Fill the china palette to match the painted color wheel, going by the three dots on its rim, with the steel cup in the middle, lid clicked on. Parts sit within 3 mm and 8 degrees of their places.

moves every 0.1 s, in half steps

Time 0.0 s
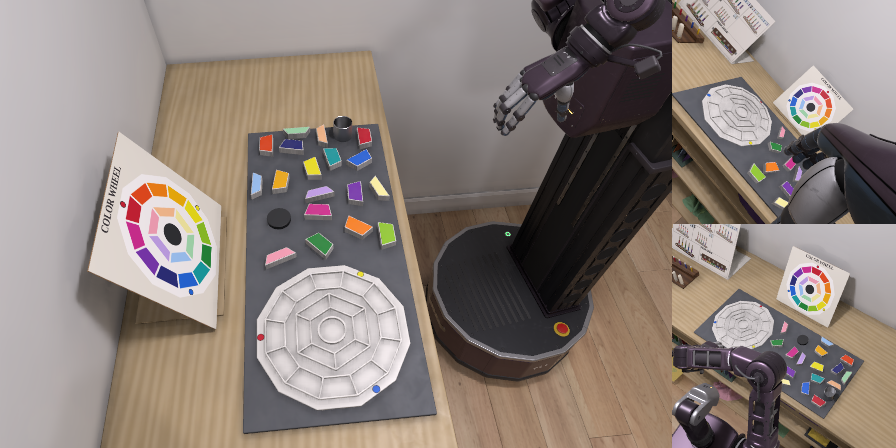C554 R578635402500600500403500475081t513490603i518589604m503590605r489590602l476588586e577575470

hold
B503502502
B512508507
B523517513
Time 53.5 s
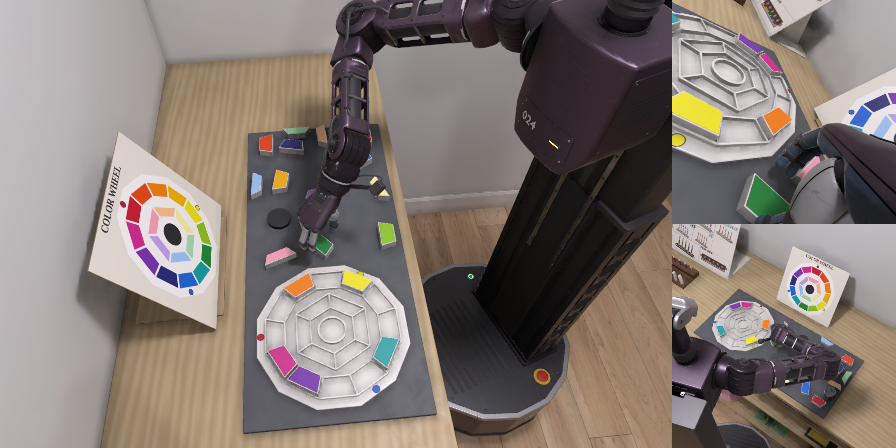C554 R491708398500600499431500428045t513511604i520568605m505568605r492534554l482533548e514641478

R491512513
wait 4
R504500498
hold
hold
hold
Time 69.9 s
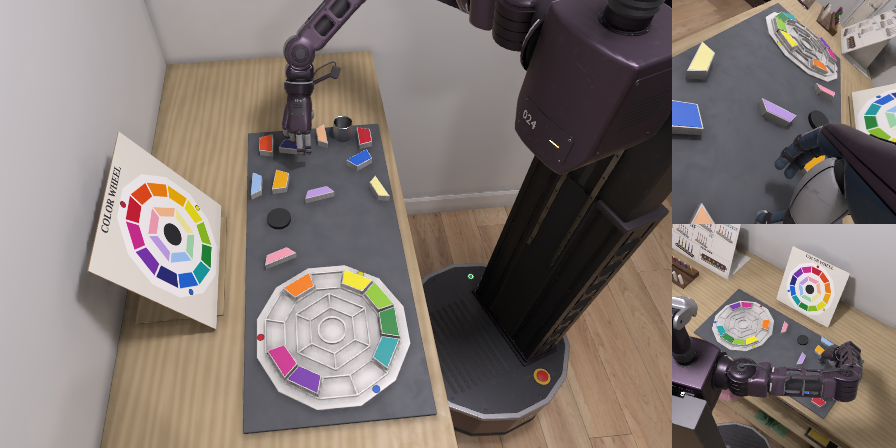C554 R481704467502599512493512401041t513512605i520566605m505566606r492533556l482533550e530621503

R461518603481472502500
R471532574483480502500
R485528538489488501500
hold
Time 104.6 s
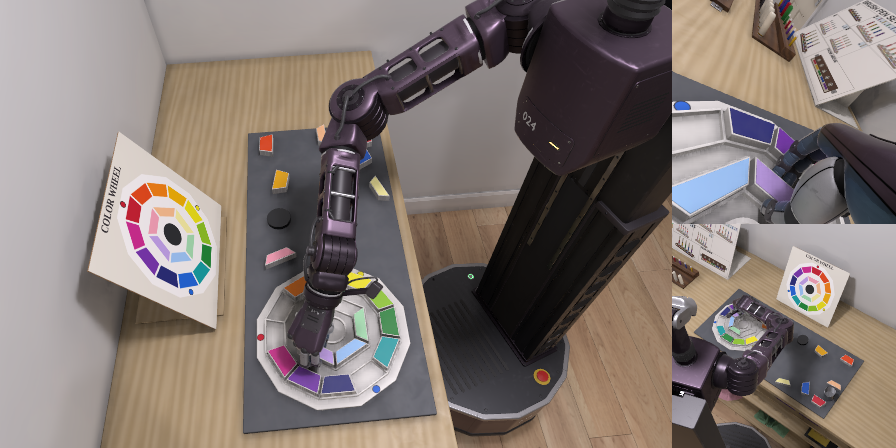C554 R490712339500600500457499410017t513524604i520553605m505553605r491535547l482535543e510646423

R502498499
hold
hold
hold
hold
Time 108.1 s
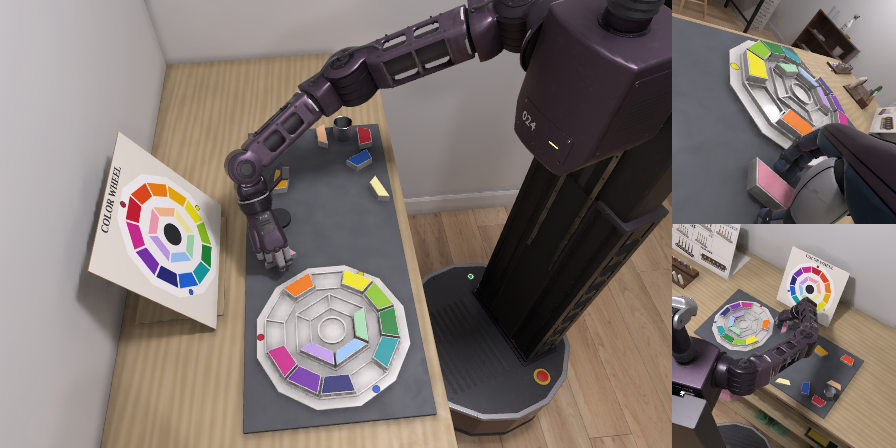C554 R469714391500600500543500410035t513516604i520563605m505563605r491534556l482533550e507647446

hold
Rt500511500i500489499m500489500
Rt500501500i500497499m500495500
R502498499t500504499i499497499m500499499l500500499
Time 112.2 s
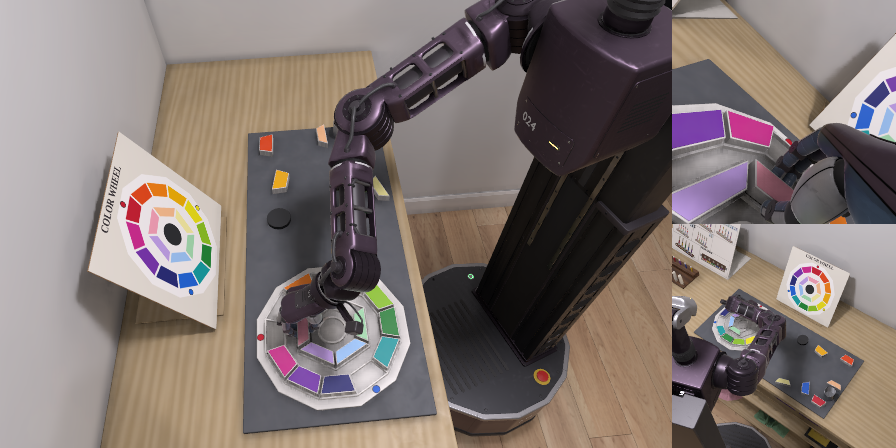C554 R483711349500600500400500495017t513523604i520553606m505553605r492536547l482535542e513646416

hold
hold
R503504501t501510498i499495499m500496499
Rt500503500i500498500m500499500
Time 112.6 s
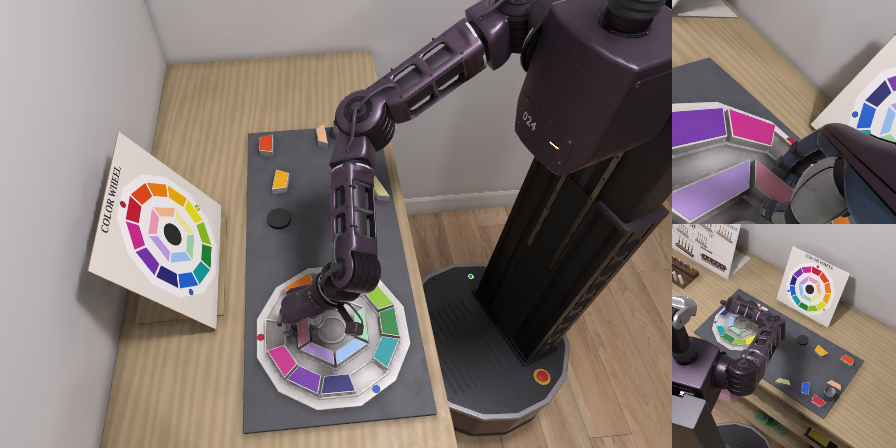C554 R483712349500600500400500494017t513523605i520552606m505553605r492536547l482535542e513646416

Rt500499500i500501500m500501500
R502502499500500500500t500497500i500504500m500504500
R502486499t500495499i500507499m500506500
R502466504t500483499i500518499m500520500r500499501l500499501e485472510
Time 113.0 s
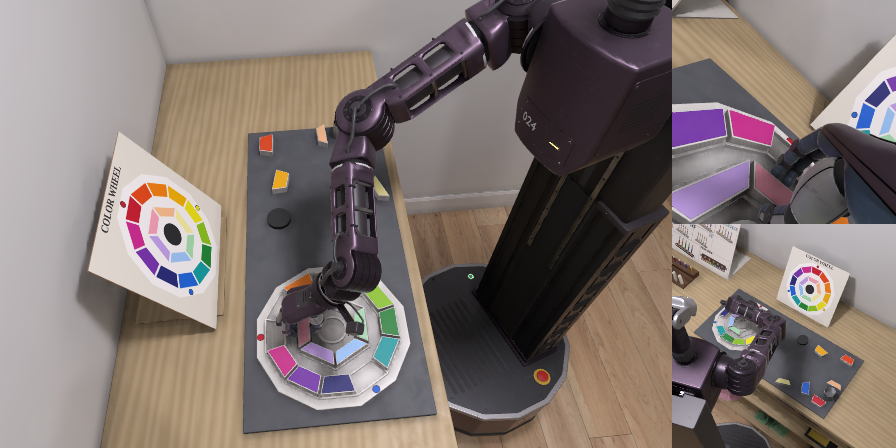C554 R483710349500600500400500494026t512519604i520557605m505557605r492536547l482535542e513646416

R505440529500498500500t500481500i500524499m500523500r500498505l500499503e463440533
R512430561500494500500t500485500i500518500m500517500r500499504l501498506e449410560
R517448596500492500500i500509500r500499506e449400582
R521476618500490500500t500498500l500499502e461410590
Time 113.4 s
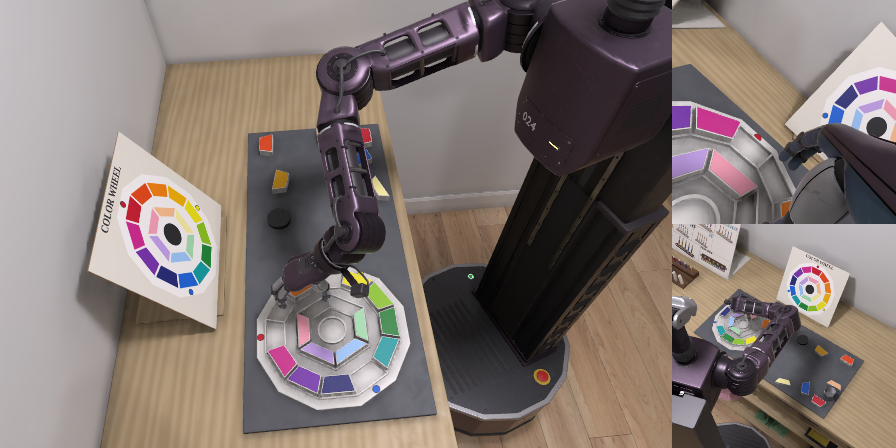C554 R485700362499600499400499490063t512502604i520578605m505577605r492534552l482533548e504632425

R524496633502490499500r500499504l500500501e474438608
R523500635501490497500l500500501e487462620
R525500635501490497500e499480627
R525500635502488499500l500500501
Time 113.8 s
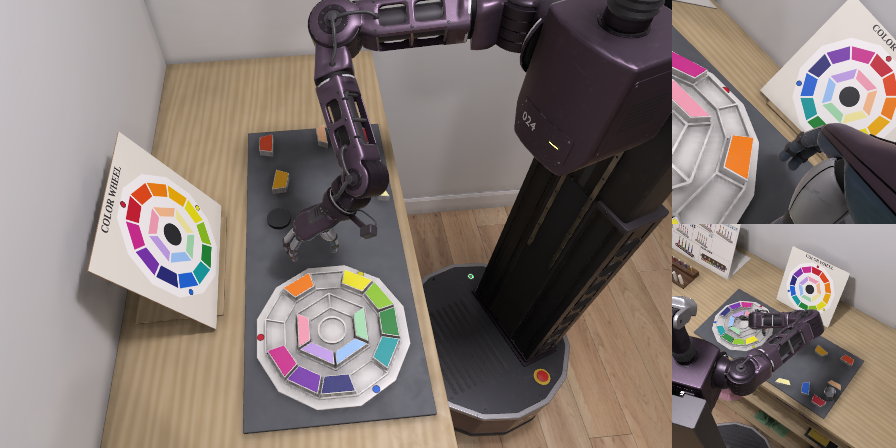C554 R488700385500600499401499484064t512501605i520578605m505577605r492533555l482533549e501623447

R525500630502488499500l500500501
R525500630502488499500
R524500628502490499500
R525500630502490499500e573504647
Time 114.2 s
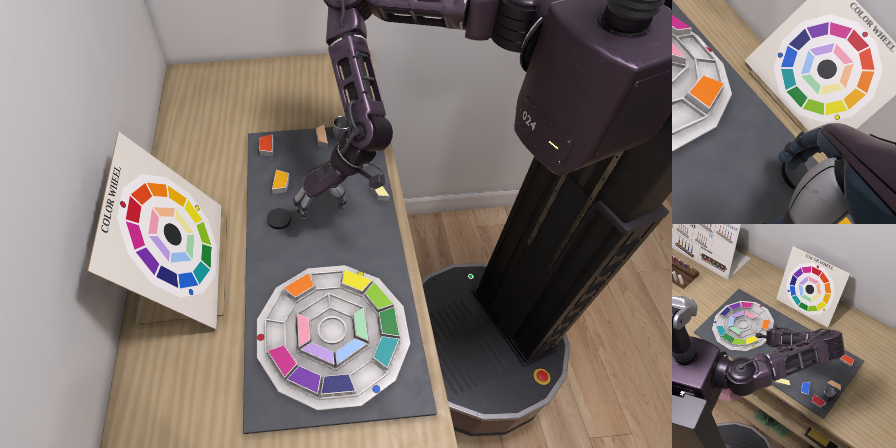C554 R492700410500600500403500477064t512501605i520578605m505577605r492533555l482533550e507621474

R524500628499490498500e596510649
R523500631500488500500
R522498629500488500500
R522500629500490500500
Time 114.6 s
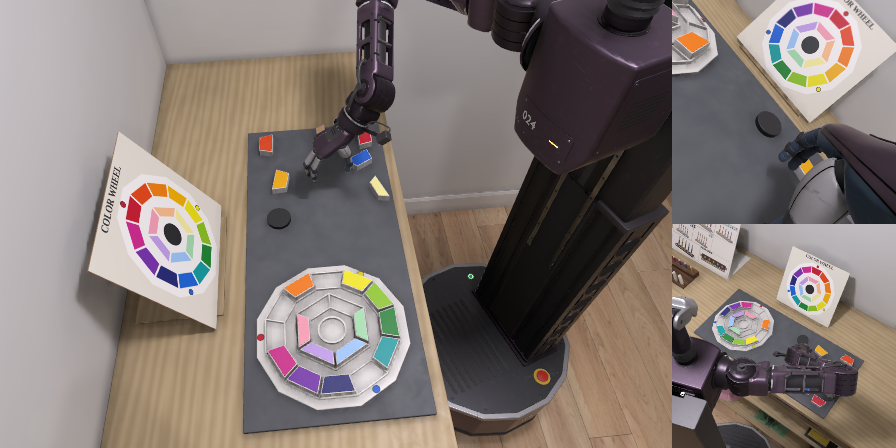C554 R497700439500600500405500468064t512501605i520578605m505577605r492533555l482533550e527621501

R521498627500490500500
R522500629502490499500
R522500629500490500500
R521500627500490500500
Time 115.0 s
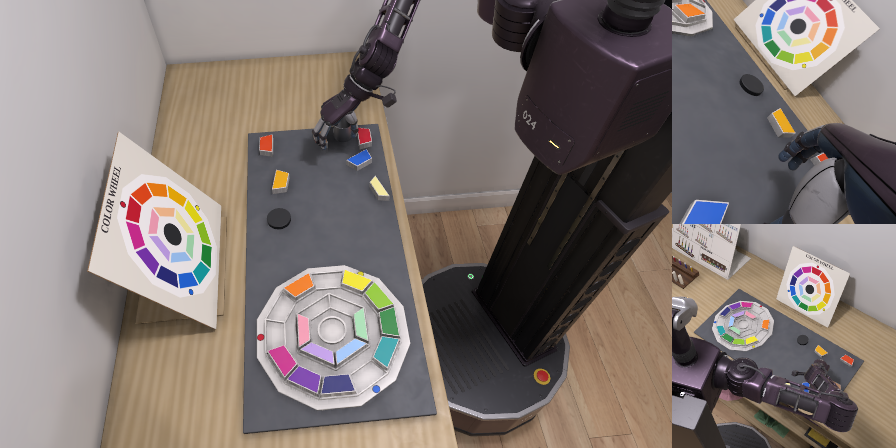C554 R500700461500600500407500463064t512501605i520578605m505577605r492533555l482533550e552617516

R518500611501490502500
R513498587501492502500
R506500559
R504500536502498499500
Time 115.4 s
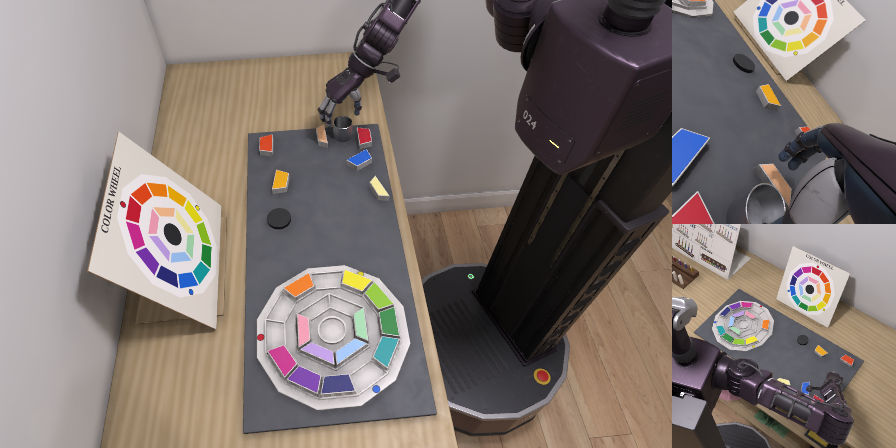C554 R503700480499600500409499458064t512501605i520578605m505577605r492533555l482533550e564611519

R503508516
R502516504
R499514498
hold
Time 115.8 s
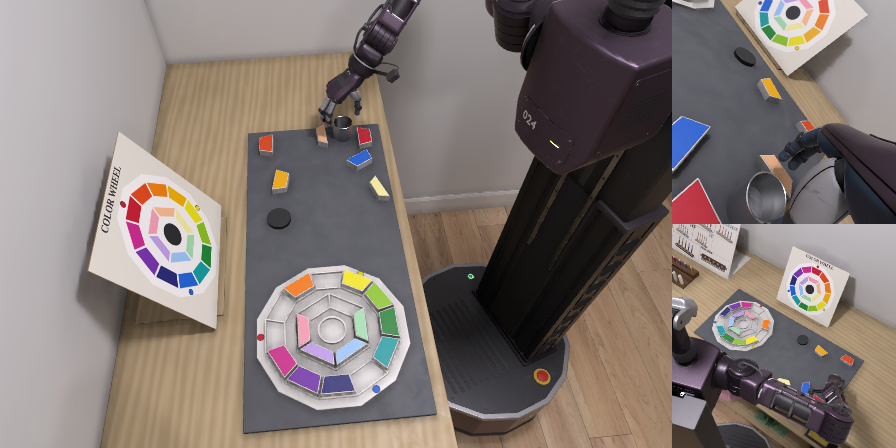C554 R503702481500600500409500457064t512501605i520578605m505577605r492533555l482533550e564611519

hold
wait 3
R500500496
hold
R500500496
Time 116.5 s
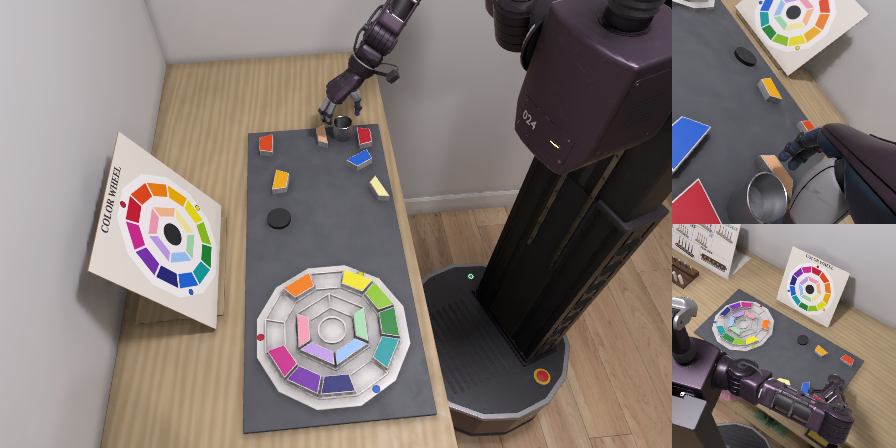C554 R503702481500600500409500458064t512501605i520578605m505577605r492533555l482533550e563612519

hold
hold
R497526499
R498546501
R498540501500498500500
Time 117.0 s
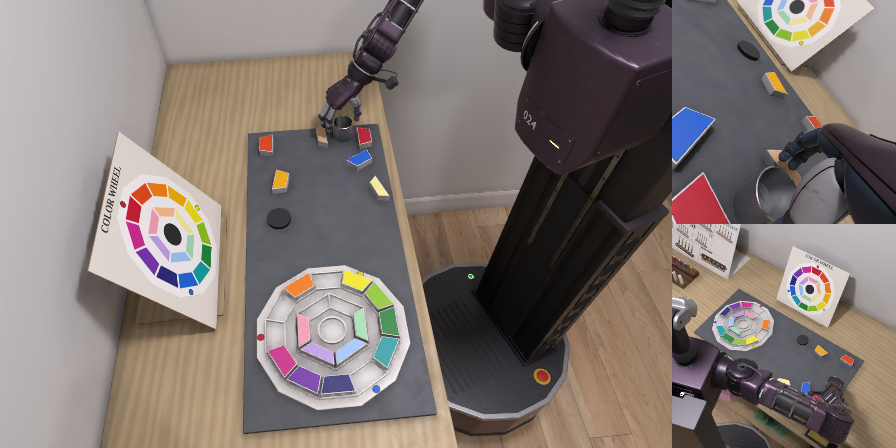C554 R503707481500600500409500457064t512501605i520578605m505577605r492533555l482533550e562615519

R499518498
hold
hold
hold
Rt500511500i500488500m500488500
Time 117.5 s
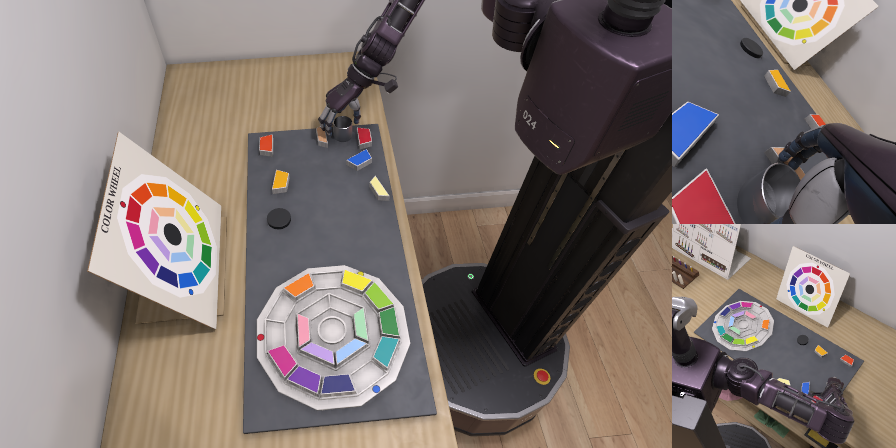C554 R503709481500600500410500457064t512501605i520578605m505577605r492533555l482533550e561616518

hold
Rt500511500i500488500m500488500
Rt500508500i500495500m500495500
Rt500499500i500499500m500500501
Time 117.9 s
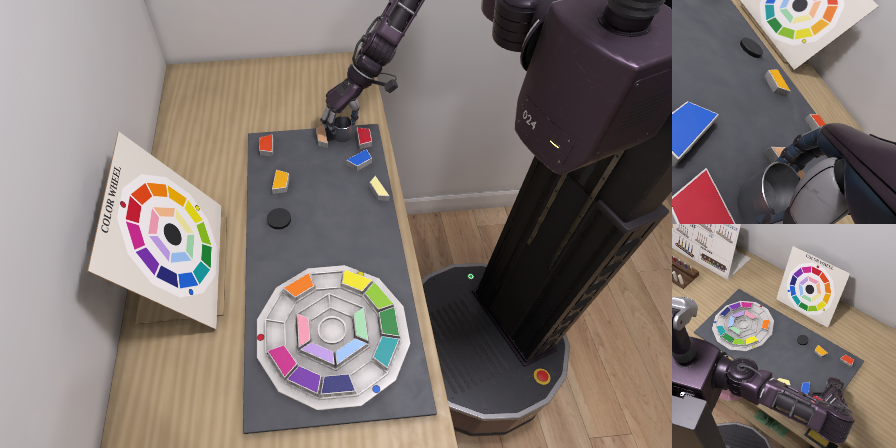C554 R503709481500600500410500457043t512511605i520566605m505566606r492533555l482533550e561616518

Rt501504500i499498500m500498500
Rt501509499i499495500m500495499r500500498l501500498
Rt501513498i499494499m500494498
Rr500500497
R499498498t501514498i500491499m500492498l500500498
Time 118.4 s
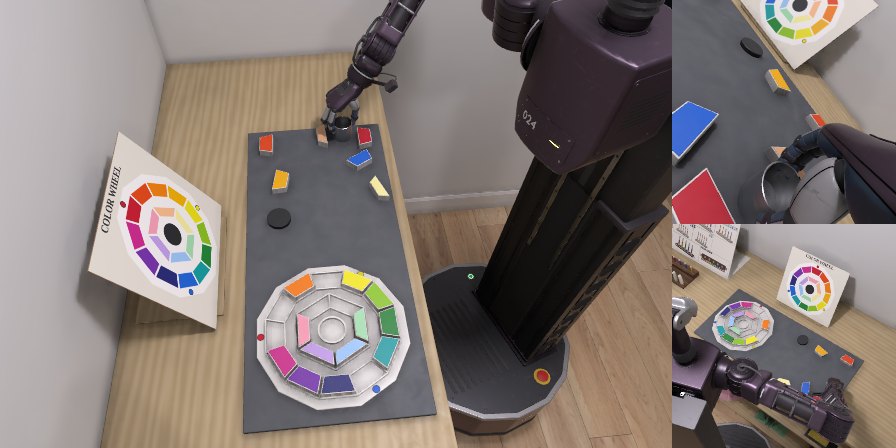C554 R503709481500600500410500457040t513512605i520565605m505565605r492533553l483533548e561616518

R499482498r500500498
R499456498r500500498l500500498
R495442485t500514498r500500498l500500498
R486448458
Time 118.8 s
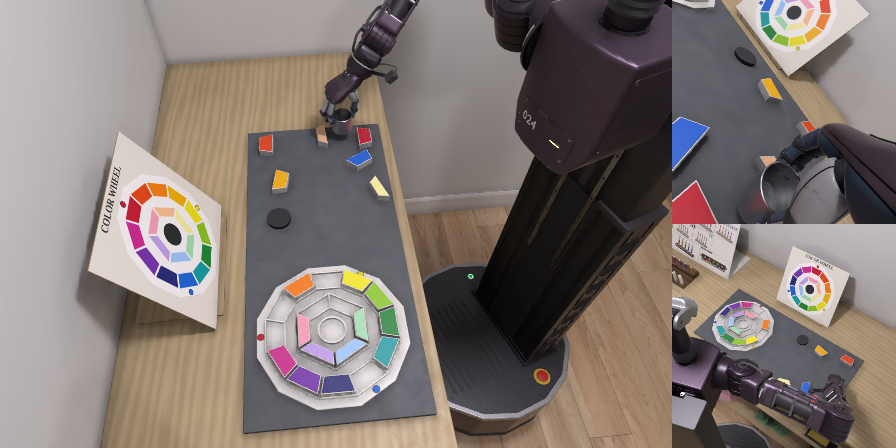C554 R502701480500600500410500457039t512512605i521564606m505564605r492533551l482533545e562612519

R471468425r500500498l500501498
R459486400
R451496384
R451498379t501514498r500501499l500501499
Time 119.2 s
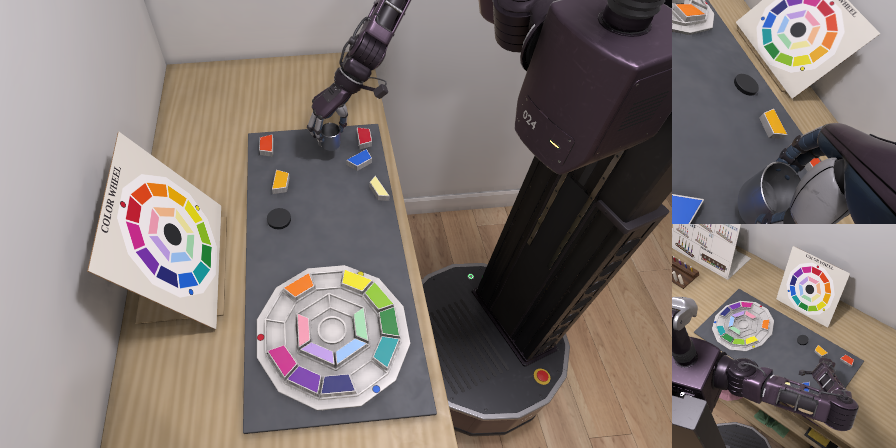C554 R495698461500600500410500457039t512512605i521564606m505564605r492533549l482534544e552615516

R457510392
R468528415
R481542447
R492546475498500501500t502514498r499501499
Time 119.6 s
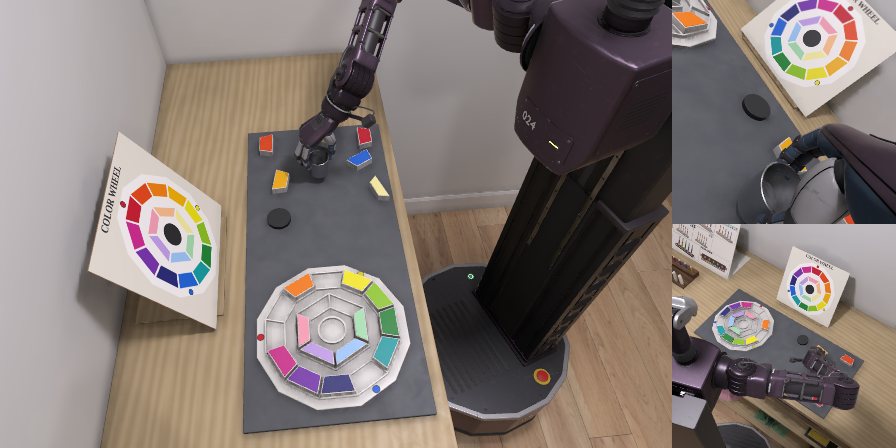C554 R489704447500600500410500457039t512512605i521564606m505564605r492534548l482535543e536621507

R499538494
R502524499
R502512499
hold
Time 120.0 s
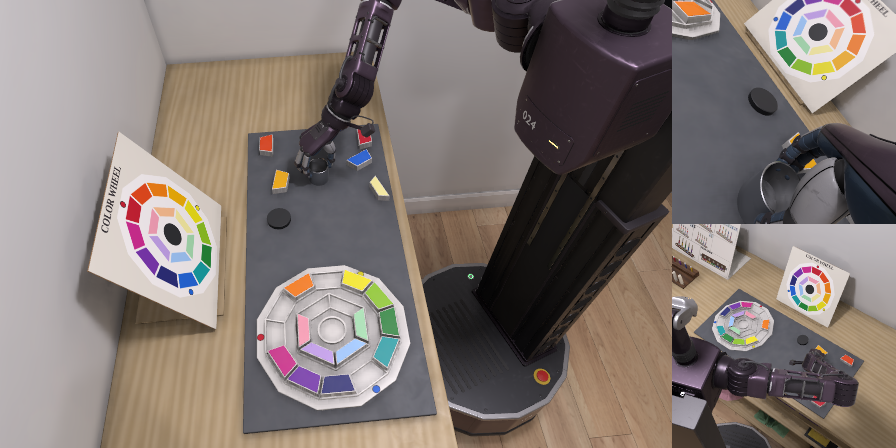C554 R489709446500600500410500457039t513512605i521564606m505564605r491535548l482535543e533624505

hold
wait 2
R502500499t501511499i499494499m500495499r500501499
R502502499t500504500i500498500m500498500r500501500
Rt500499500i500501500m500501500r500499500
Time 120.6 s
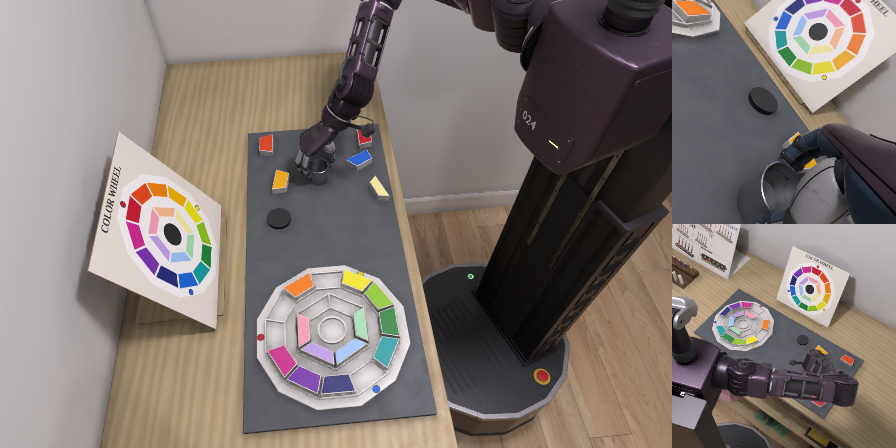C554 R489709447500600500410499457040t513512605i520564606m505564605r491535547l482535543e533624505

R501496497t500497500i500503500m500503500r500499500
R501470497t500495500i500505500m500505500
R504444503500502500500t500492500i500509500m500509500r500500503l500498502
R522446523500510500500t500496500i500507500m500506500l501498503
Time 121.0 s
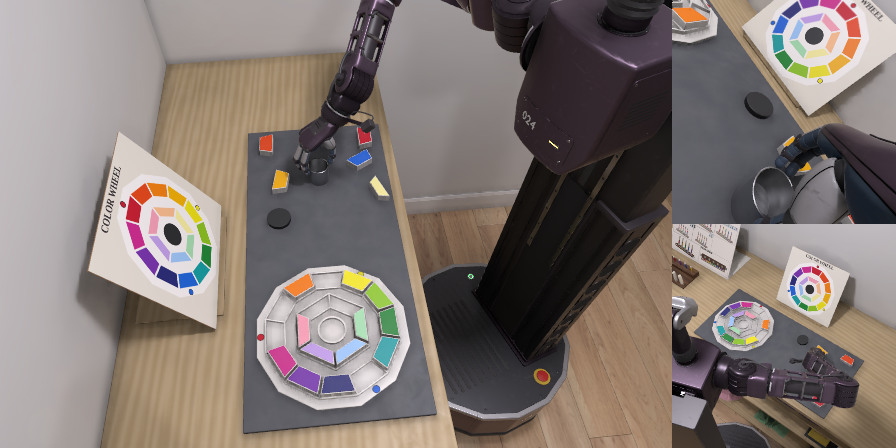C554 R488705447500600500410500457048t513508605i521568606m506568605r492534547l482535543e535622507

R544468545500518500500i499504500r500499506l500499504
R570490573500526500500l500500503
R585498590500532500500t500501500i500499500l500500502
R594504599502534499500r500500502
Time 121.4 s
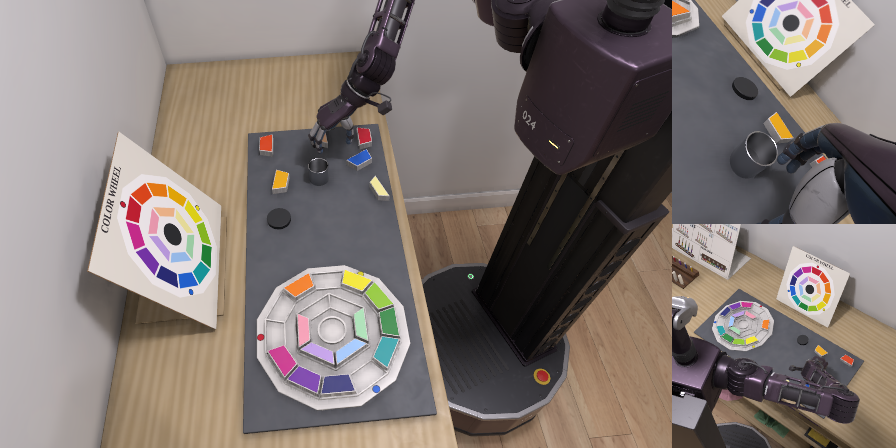C554 R500700459499600500404499472056t513505605i520574606m506573605r492533553l482533547e548616514

R593512597502534499500l500500501e602474533
R577536581500528500500l500500501e567490519
R554558556499522498500r500500501l500500501e516504506
R527548529l500500501e483504497
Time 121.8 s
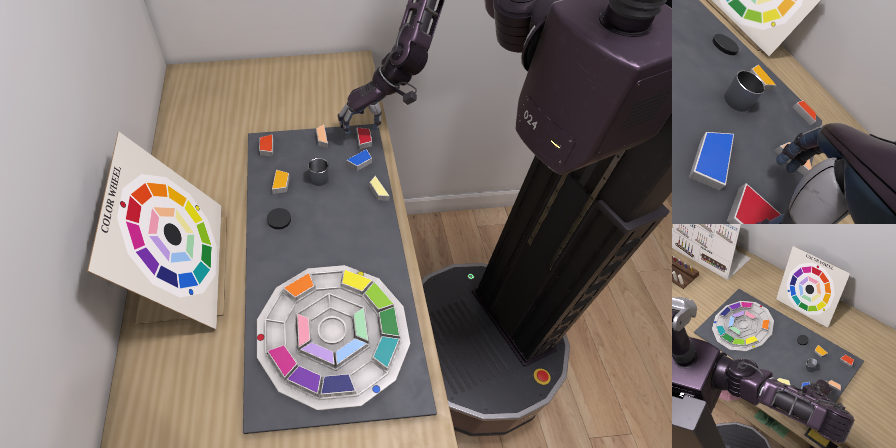C554 R515706476499600500400499491055t513505605i520573606m506573605r492533555l482533549e561613518

R509524509
Rl501500501
hold
hold
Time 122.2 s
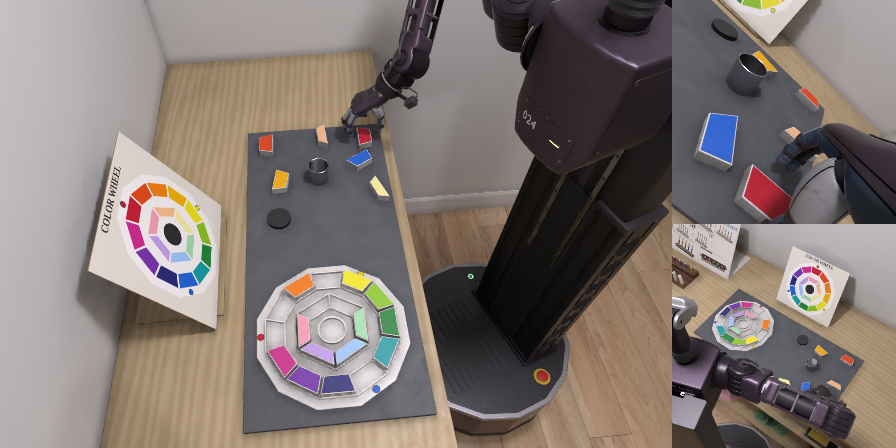C554 R516709477500600500400500493055t513505605i520573606m506573605r492533555l482533550e559613518

R499518498t500504500i500497500m500495500
R500534500e463516491
R499530498e464512491
Rt500500499i499501500m500499500
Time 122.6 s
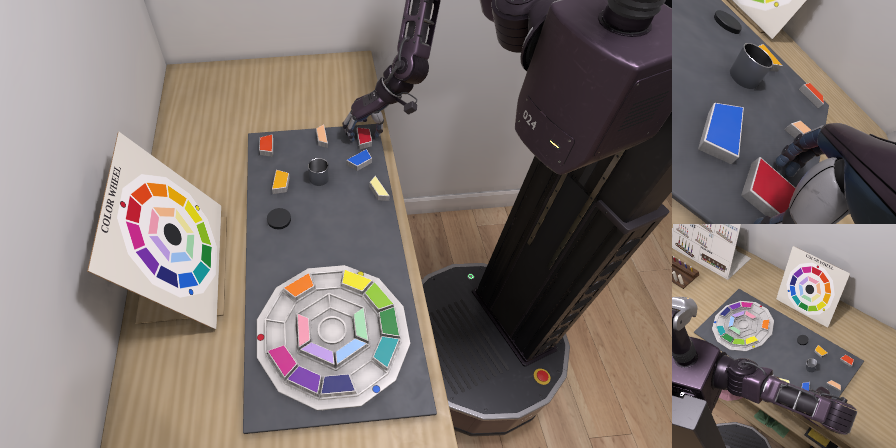C554 R516713477500600500400500492048t513509605i520570606m506568605r492533555l482533550e554615517

Rt500505499i499498499m500497499r500501499
Rt500502500m500499500r500501500
Rt500505500m500498500
Rt500509500i500491500m500490500r500500501
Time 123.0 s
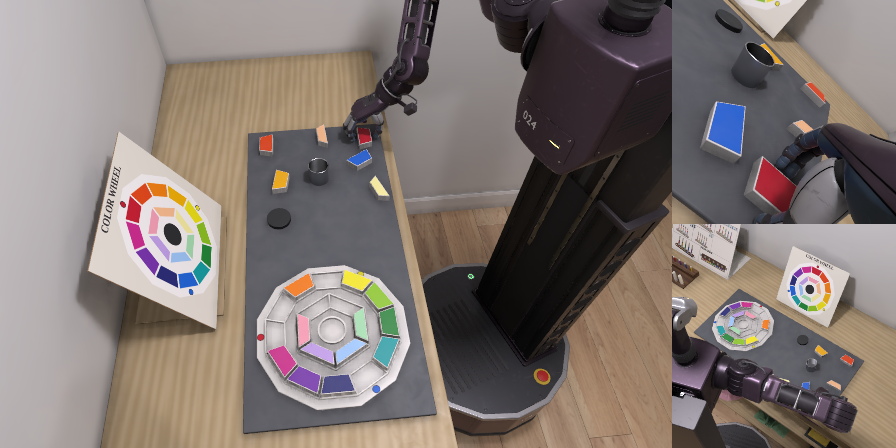C554 R516713477500600500400500492043t513512604i519568605m505567605r492534555l482533550e554615516

Rt500511500i500488500m500488500
Rt500510500i500489500m500492500
Rt500498500i500496500m500501500
Rt500502499i500501500m500498499
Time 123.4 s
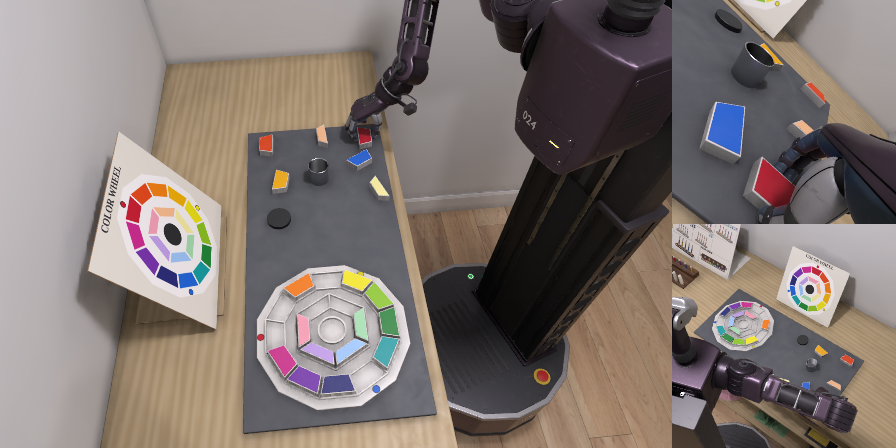C554 R516713477500600500400500492029t513518605i520559605m506559606r492534556l482533550e554615516

Rt500508498i500498499m500495498r500500498l500500499
Rt501514497i500496499m499492498l500500498
Rt501514497i500494499r500500497
Rl500500498
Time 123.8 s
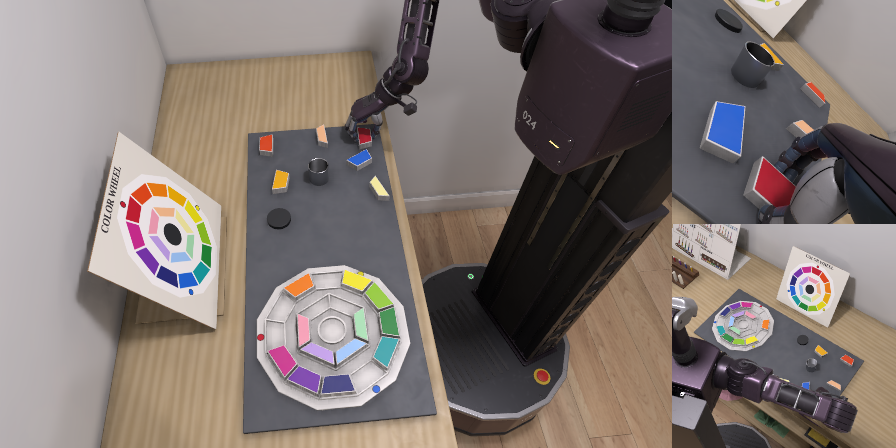C554 R516714477500600500400500492027t513519604i520559605m505559605r492534554l482533548e554615516

R501498497i499494499m500492498r500500498l501500498
R501482497r500500498
R499456498r500500498l500500498
R490434485e532462507
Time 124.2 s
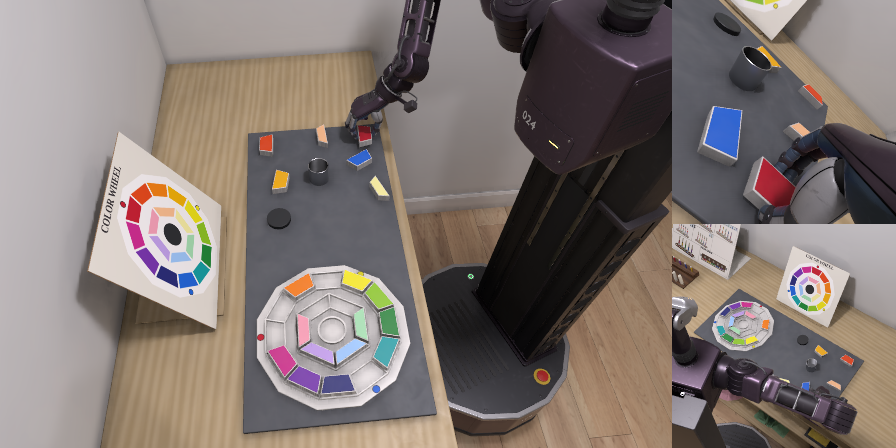C554 R516710477500600500400500493027t513519604i520559605m505558606r492534551l483533546e557614517

R472424460r500500498l500500498
R452436428
R434464399
R426488383r500501498l500501499
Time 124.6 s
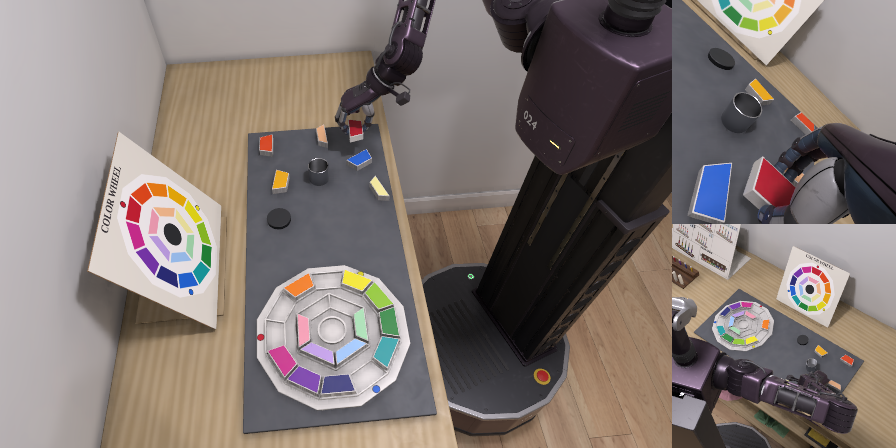C554 R509698466500600500400500493027t513519604i520559605m505558606r492534550l482533544e553613516

R424498374
R427500371
R433500370
R439498369e392540405
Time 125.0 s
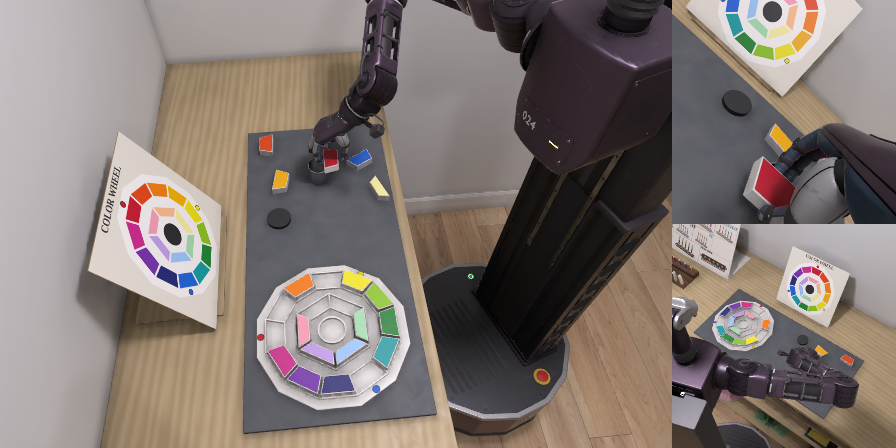C554 R495699441501600500400501493027t513519604i520559605m505558606r492535548l482534544e531625503

R443498368r499501499l500501499
R444498365
R449500367
R455498364e435522378
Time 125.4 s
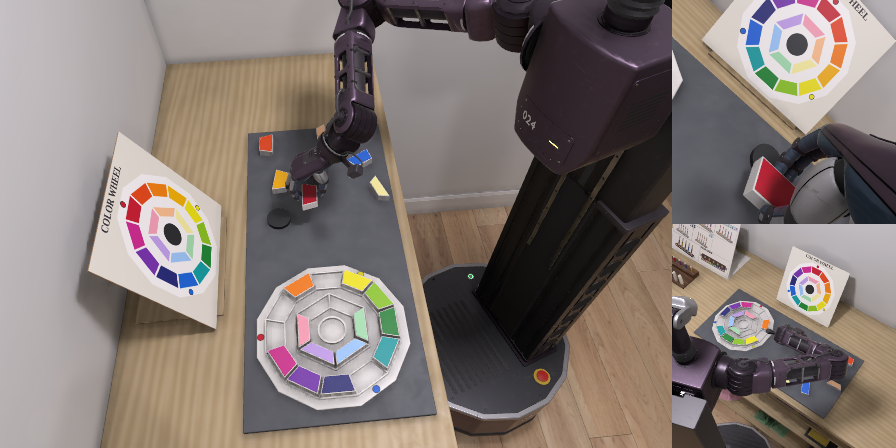C554 R484699416501600500400501493027t513519604i520559605m505558606r491535547l482535543e513632482

R458498362e443510372
R462498361e448490361
R465498359499498503500e458476354
R471496361e474478357
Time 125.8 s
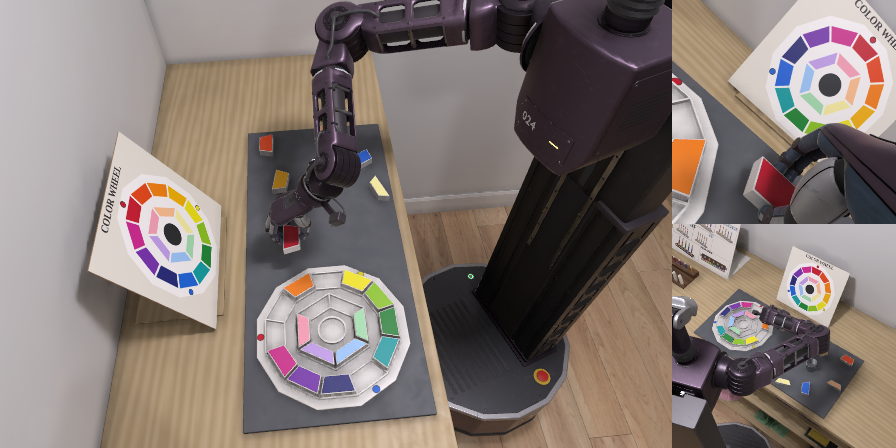C554 R476699389501600500400501492027t513519604i520559605m505558606r491535547l482535543e503631455

R474496359e491496362
R479502359e508512359
R483512359e523520358
R488526375e536532372
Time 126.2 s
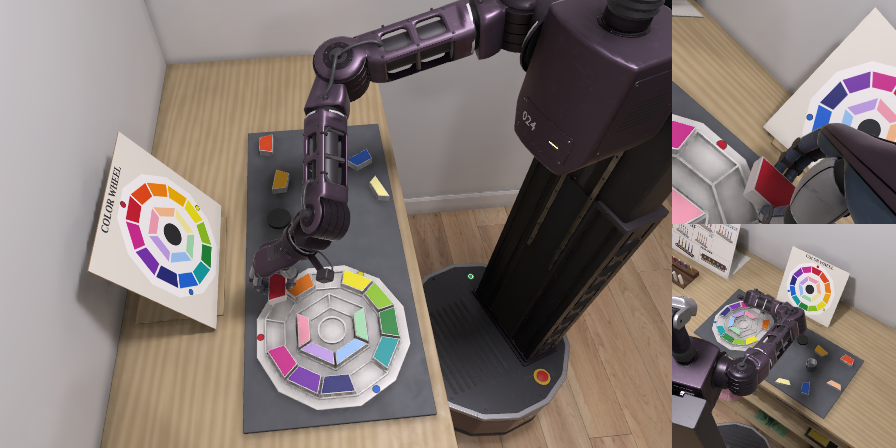C554 R471700362500600500400501492027t513519604i520559605m505558606r491535547l482535543e504632427

R493542401e545546394
R498542441
R501526475
hold
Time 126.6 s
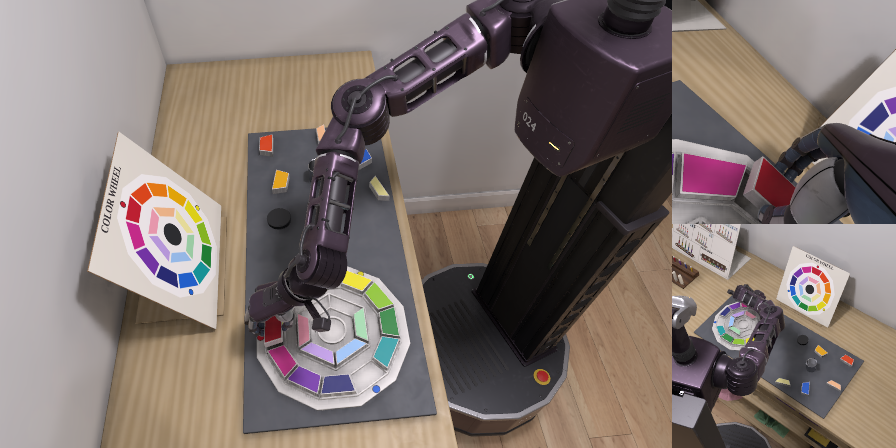C554 R470706348500600500400500492027t513519604i520559605m505558606r491535547l482535543e511638412

R501500502
hold
R502500499
R501504502500498500500
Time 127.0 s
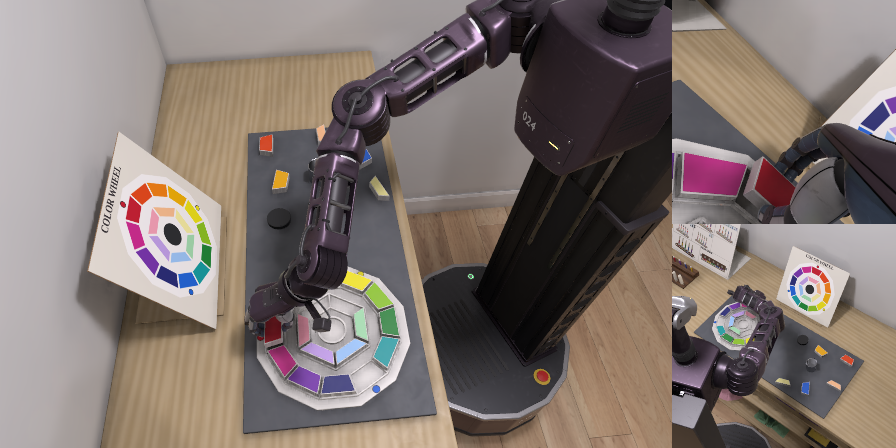C554 R470706348500600500400500492027t513519604i520559605m505558606r491535547l482535543e511638412

R501508502500494500500
R499512503
R501512502
R503512501
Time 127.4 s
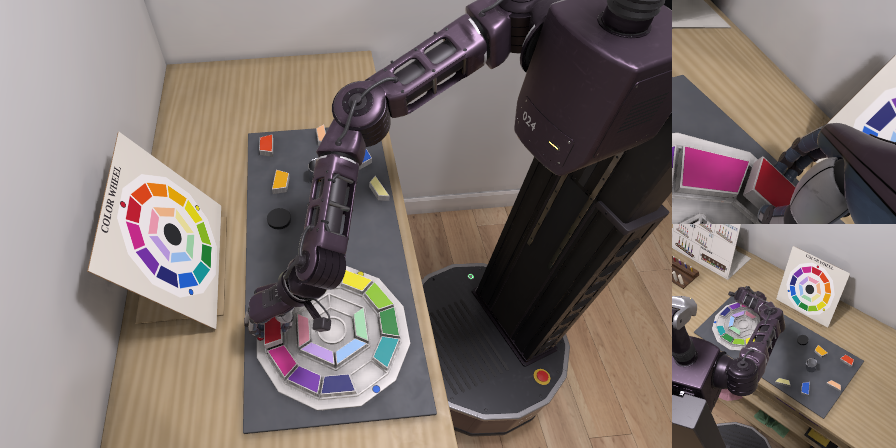C554 R470708348500600500401500489027t513519604i520559605m505558606r491535547l482535543e511640412

R504512498
R504512498
R502512499
R503510501
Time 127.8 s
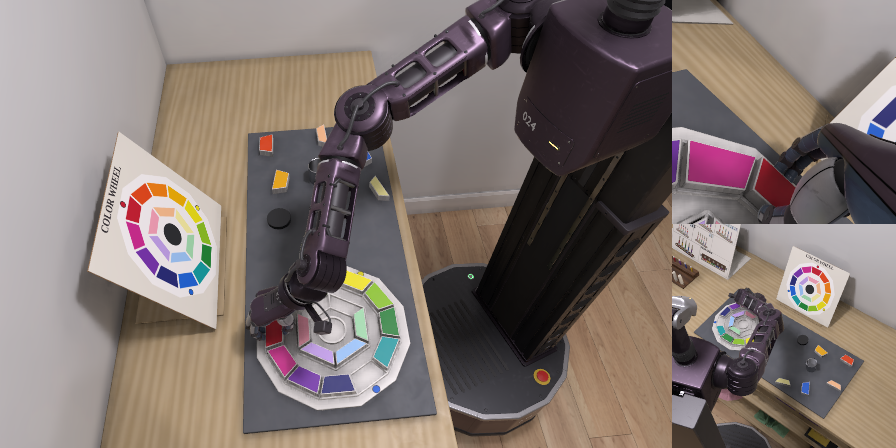C554 R470711348500600500401500489027t513519604i520559605m505558606r491535547l482535543e512641412

hold
hold
R502504499t500508498i500497499m500496498
Rt500501500i500499500m500499500
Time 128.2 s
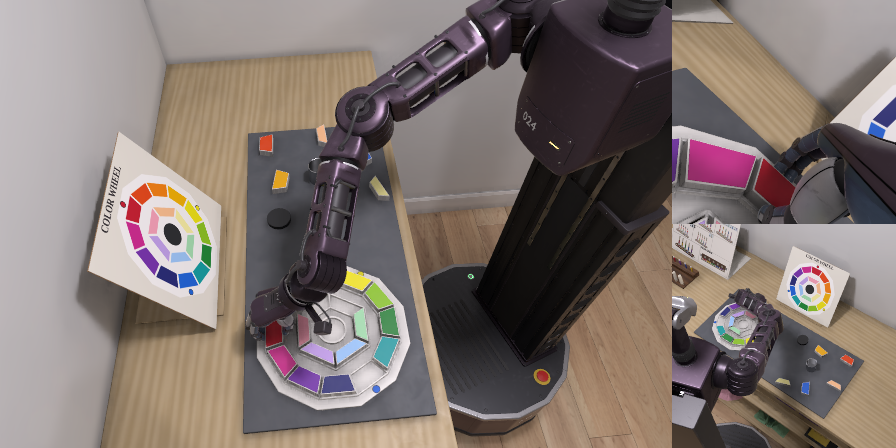C554 R470711348500600500401500489027t513518604i520559605m505558605r491535547l482535543e512642411

Rt500498500i500502500m500502500
Rt500497500i500504500m500504501
R504486500t500495500i500507500m500509501r500500501l500499501
R504466505t500495500m500510501r500498503
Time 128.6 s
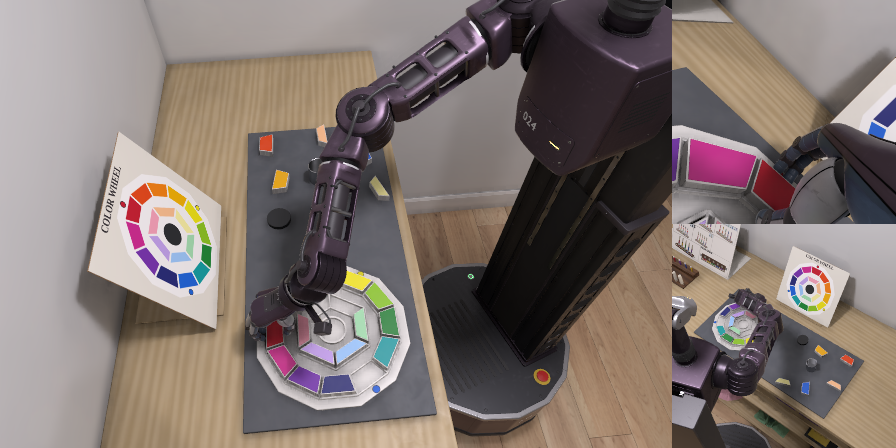C554 R470711348500600500401500489034t513515604i520562605m505561605r491535547l482535543e512641412

R506442531t500498500r500499505l500498504
R510432562m500502500l500499503
R518448598500498500500m500499500r500500502l501499505e455458610
R522476620r500500502
